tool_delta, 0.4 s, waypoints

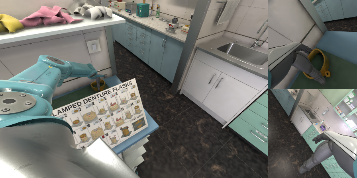R 505 93 -208, 0 100 0, 64 0 77, 96, tips 15 -12 123, 21 106 124, 4 106 125. L -272 600 678, 0 100 0, 23 0 -97, 96, tips 15 12 123, 24 -106 124, 6 -106 125. Base. Head 40 44. Camera 641, 0 70 72, 100 0 0

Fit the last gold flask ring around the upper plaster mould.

Rt500500500 L500500500500500500496t500492502i500500501m500508500 B500500500
